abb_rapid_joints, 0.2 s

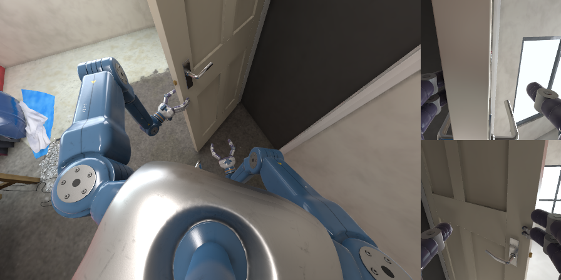R joints 53 -18 67 -22 103 -107, 447 59 702, 81 58 7, -58 82 -2, 90, tips 0 -54 146, 12 53 147, -12 53 147. L joints 91 37 94 124 -95 85, 579 344 872, 94 -33 5, 33 95 2, 83, tips 0 50 146, 12 -50 147, -12 -50 147. Torso joints 747. Camera 135 19 1485, 37 13 -92, 31 -95 -1
T_ROB_R: MoveAbsJ [52.9,-18.3,66.7,-21.8,102.7,-106.7], vmax, fine, tool0;
T_ROB_R: g_MoveTo 89.8;
T_ROB_R: Set_thumb [0.0,-54.0,145.6];
T_ROB_R: Set_index [11.5,52.9,146.5];
T_ROB_R: Set_middle [-11.5,53.1,146.9];
T_ROB_L: MoveAbsJ [91.4,36.5,94.4,124.2,-95.0,85.1], vmax, fine, tool0;
T_ROB_L: g_MoveTo 82.7;
T_ROB_L: Set_thumb [0.0,50.1,145.6];
T_ROB_L: Set_index [11.5,-50.0,146.5];
T_ROB_L: Set_middle [-11.5,-49.6,146.5];
Set_torso [747.5];

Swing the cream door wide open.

T_ROB_R: g_MoveTo 89.7;
T_ROB_R: Set_thumb [0.0,-53.9,145.7];
T_ROB_R: Set_index [11.5,52.4,146.7];
T_ROB_R: Set_middle [-11.5,52.8,146.9];
T_ROB_L: MoveAbsJ [92.6,40.9,87.8,121.4,-88.2,89.5], vmax, fine, tool0;
T_ROB_L: g_MoveTo 80.9;
T_ROB_L: Set_thumb [0.0,50.0,145.7];
T_ROB_L: Set_index [11.5,-47.8,146.5];
T_ROB_L: Set_middle [-11.5,-48.1,146.6];
